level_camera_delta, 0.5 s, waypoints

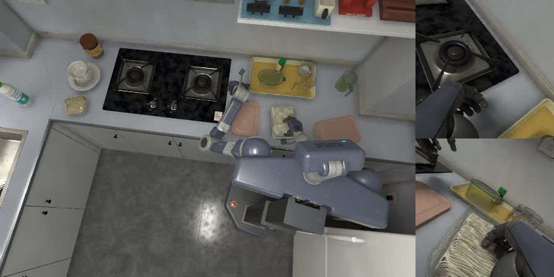R 404 1358 485, -14 96 25, 1 -25 97, 58, tips 16 11 125, 21 85 125, 4 84 125, -13 84 122, -27 85 109. L 156 1274 723, 57 67 47, 82 -42 -40, 62, tips 15 -8 125, 21 -85 125, 4 -85 126, -13 -86 122, -27 -88 109. Base. Camera 1422, -3 95 30, 100 3 0

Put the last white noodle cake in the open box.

R500488500500500500508t499493499i500501500m500502500r500502500l500504500 L500500500500501500501t500500500i500501500m500499500r500500500l500500500 B501500500
